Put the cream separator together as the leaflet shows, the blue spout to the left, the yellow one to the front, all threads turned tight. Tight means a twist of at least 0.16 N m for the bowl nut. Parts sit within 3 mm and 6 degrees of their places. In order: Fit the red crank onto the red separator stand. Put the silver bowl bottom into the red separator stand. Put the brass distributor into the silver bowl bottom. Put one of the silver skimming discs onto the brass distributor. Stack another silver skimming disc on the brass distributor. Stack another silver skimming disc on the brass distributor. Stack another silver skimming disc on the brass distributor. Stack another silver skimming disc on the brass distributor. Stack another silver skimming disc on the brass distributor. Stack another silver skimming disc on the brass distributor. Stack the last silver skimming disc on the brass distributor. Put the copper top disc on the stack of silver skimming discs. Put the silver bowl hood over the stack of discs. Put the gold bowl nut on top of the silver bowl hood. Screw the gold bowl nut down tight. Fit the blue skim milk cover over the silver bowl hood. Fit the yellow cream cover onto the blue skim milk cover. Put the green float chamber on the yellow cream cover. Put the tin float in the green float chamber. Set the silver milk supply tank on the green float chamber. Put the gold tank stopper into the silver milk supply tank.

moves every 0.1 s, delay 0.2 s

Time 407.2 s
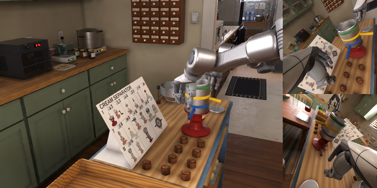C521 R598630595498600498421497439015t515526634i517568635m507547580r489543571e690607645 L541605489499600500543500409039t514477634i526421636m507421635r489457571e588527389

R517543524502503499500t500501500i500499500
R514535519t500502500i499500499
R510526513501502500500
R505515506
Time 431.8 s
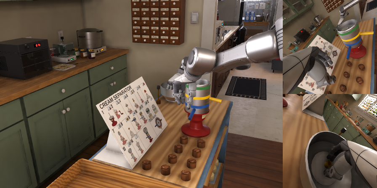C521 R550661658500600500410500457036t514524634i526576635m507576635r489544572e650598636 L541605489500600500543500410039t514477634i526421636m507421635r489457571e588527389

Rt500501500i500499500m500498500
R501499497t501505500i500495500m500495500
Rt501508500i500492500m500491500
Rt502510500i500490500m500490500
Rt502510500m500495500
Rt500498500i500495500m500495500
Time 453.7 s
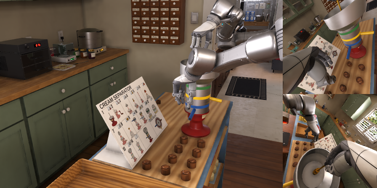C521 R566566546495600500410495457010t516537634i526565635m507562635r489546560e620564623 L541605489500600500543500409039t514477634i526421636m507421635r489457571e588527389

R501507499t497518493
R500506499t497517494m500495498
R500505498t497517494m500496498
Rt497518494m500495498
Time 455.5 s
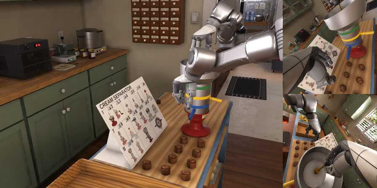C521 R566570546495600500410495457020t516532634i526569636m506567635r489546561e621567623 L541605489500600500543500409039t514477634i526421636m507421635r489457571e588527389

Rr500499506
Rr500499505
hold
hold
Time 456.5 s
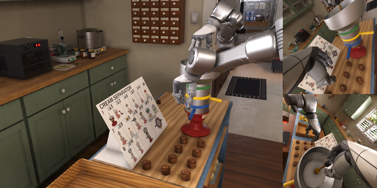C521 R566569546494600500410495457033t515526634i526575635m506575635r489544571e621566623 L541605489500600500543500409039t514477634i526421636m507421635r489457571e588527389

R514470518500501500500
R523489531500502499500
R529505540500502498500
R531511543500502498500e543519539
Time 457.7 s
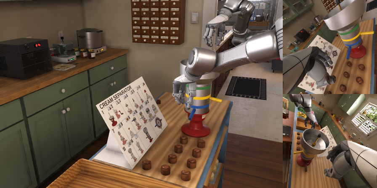C521 R592562587497600500407498463032t515527634i526575635m506575635r489544571e654566652 L541605489500600500543500410039t514477634i526421636m507421635r489457571e588527389

R512505515500501499500
hold
hold
hold
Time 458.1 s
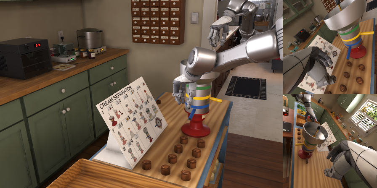C521 R600565598499600500406499465032t515527634i526575635m506575635r489544571e669569657 L541605489499600500543500409039t514477634i526421636m507421635r489457571e588527389

hold
R501508494498497502500
R502517488495493505500
R503525484493489507500
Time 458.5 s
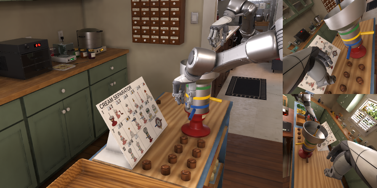C521 R600565599499600500406499465032t515527634i526575635m506575635r489544571e669569657 L540605489500600500543500410039t514477634i526421636m507421635r489457571e588527389

R503529482492487508500e526553489
R502524484493489507500e512561479
R500517487495492505500e491568465
R499512490496494504500e466578440
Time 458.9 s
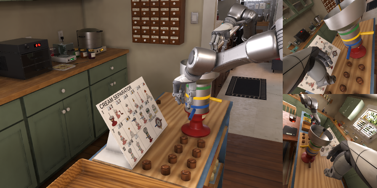C521 R601574593491599490413488453032t515527634i526575635m506575635r489544571e674583655 L541605489499600500543500409039t514477634i526421636m507421635r489457571e588527389

R500514491496495502500e466570434
R500515491497495502500e491543459
R502519488496493504500e523523488
R505526484494489507500e541525493
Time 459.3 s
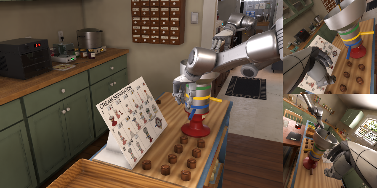C521 R601580589486597481419477446032t515527634i526575635m506575635r489544571e663612633 L540605489500600500543500410039t514477634i526421636m507421635r489457571e588527389

R505532481491487509500
R503534479490486509500
R501534478490486509500
R501534478490486510500
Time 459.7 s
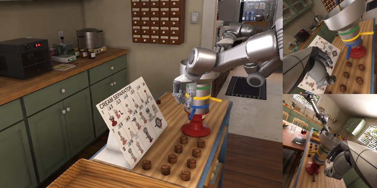C521 R602590583481593470430465438032t515527634i526575635m506575635r489544571e674624626 L541605489499600499543500409039t514477634i526421636m507421635r489457571e588527389

R502534480490486510500e527525467
R502534481490486509500e523521469
R501534479490486509500e519516472
R500535477491486509500e516513474
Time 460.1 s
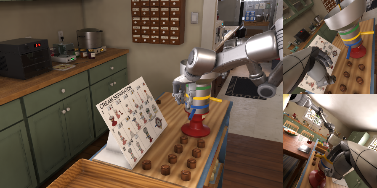C521 R603604574477585452449447432032t515527634i526575635m506575635r489544571e685636612 L540605489500600500543500410039t514477634i526421636m507421635r489457571e588527389

R498535475492487509500e510511476
R495534472493489508500e504509477
R492528470495492505500e499507480
R489522470497495503500e497504488
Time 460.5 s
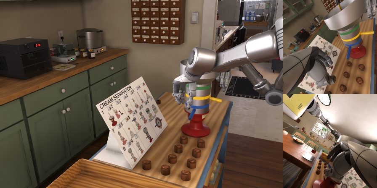C521 R603618565478573436471432433032t515527634i526575635m506575635r489544571e690642599 L541605489500600500543500409039t514477634i526421636m507421635r489457571e588527389

R488516472e498501495
R488513474e499500500
R491509481e501498506
R496505489e503497512
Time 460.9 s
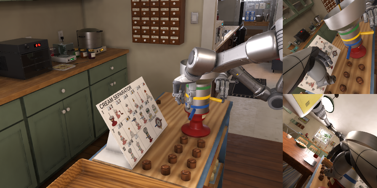C521 R599627553479568430480427435032t515527634i526575635m506575635r489544571e689645592 L541605489499600500543500409039t514477634i526421636m507421635r489457571e588527389

R499502495e504497511
R499501496
R499501496
R498501496
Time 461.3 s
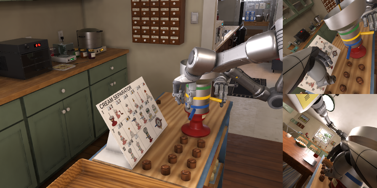C521 R597630547479568430480427434032t515527634i526575635m506575635r489544571e689644594 L541605489500600500543500409039t514477634i526421636m507421635r489457571e588527389

R499501496
R499500495
R499500495
R499500495
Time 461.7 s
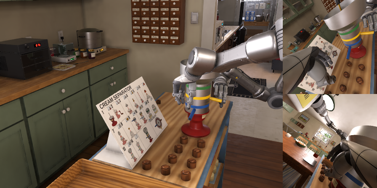C521 R596630546479569430480427434032t515527634i526575635m506575635r489544571e688644593 L541605489500600500543500409039t514477634i526421636m507421635r489457571e588527389

R499501495
R499501495m501500500
R498501495
R498501495
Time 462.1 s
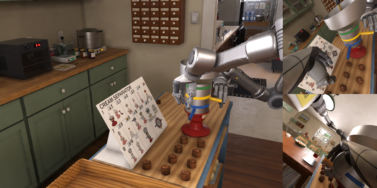C521 R595630545479568430480427435032t515527634i526575635m506575635r489544571e688644593 L541605489500600500543500409039t514477634i526421636m507421635r489457571e588527389

hold
R500500497
Rm500501500
hold
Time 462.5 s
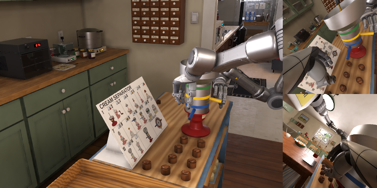C521 R595630544479568430480427435032t515527634i526575635m507575635r489544571e687644592 L541605489500600500543500409039t514477634i526421636m507421635r489457571e588527389

Rm500502501
R504499506
R511495519
R517490532501501499500
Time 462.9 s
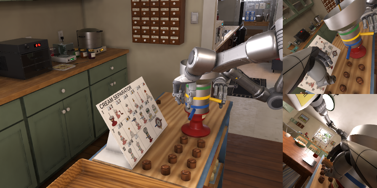C521 R595630544479568430480427435032t515527634i526575635m507575635r489544571e687644592 L541605489500600500543500409039t514477634i526421636m507421635r489457571e588527389

R520484541502502498500e518492528
R517477541504506496500m500499499e515490530
R512469536507510493500e511487532
R506465528509512491500e504485533
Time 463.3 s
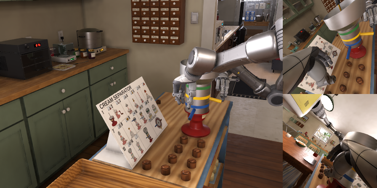C521 R601624559478570432477429434033t515527634i526575635m507576636r489544571e692642600 L541605489500600500543500409039t514477634i526421636m507421635r489457571e588527389

R502465522510513490500e497483532
R499466518510514490500
R498466517510514491500
R499466516510514491500
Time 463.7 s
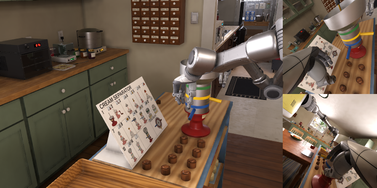C521 R603610571477581446456442431032t515527634i526575635m507575635r489544571e692637612 L541605489500600500543500410039t514477634i526421636m507421635r489457571e588527389

R499466516509514491500
R498466516509514491500e481470533
R498466516510513491500e478467531
R497466516510513490500e457481505
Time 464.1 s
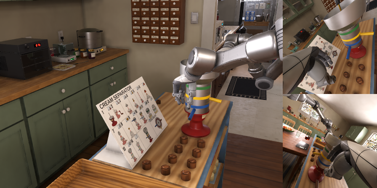C521 R602596580479591463436459435032t515527634i526575635m507575635r489544571e684626626 L541605489500600500543500409039t514477634i526421636m507421635r489457571e588527389

R497466516510514490500e447486493
R497467514510514490500e466468516
R498467515511514490500e492444544
R499467517510513491500e506432551
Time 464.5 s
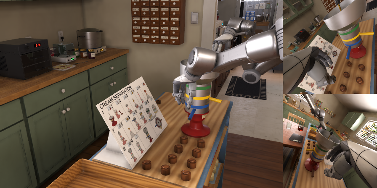C521 R601581589487598482418480447032t515527634i526575635m507575635r489544571e662612633 L540605489500600500543500410039t514477634i526421636m507421635r489457571e588527389

R499469516509512492500e512432545
R498475512507511493500e514440534
R498481507505508495500e517454524
R499489503503505497500e515474514
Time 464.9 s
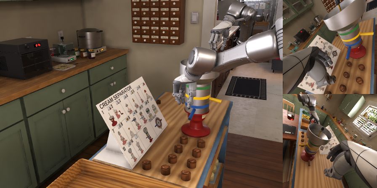C521 R601569597497600496409495460032t515527634i526575635m507575635r489544571e661589648 L541605489499600499542500409039t514477634i526421636m507421635r489457571e588527389

Re513492507
R501500499
hold
hold
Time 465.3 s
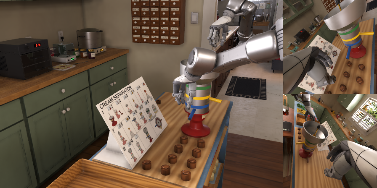C521 R600565599501600500406501465032t515527634i526575635m507575635r489544571e663574654 L541605489499600500543500410039t514477634i526421636m507421635r489457571e588527389

hold
hold
hold
hold
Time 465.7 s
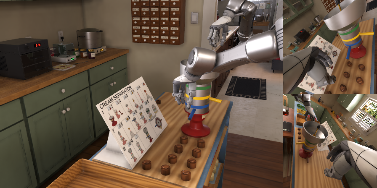C521 R600565599500600500406500465032t515527634i526575635m507575635r489544571e663574654 L541605489499600500543500409039t514477634i526421636m507421635r489457571e588527389

hold
hold
hold
hold
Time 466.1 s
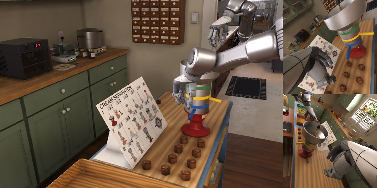C521 R600565599500600500406500465032t515527634i526575635m507575635r489544571e663575654 L541605489499600500543500410039t514477634i526421636m507421635r489457571e588527389

done
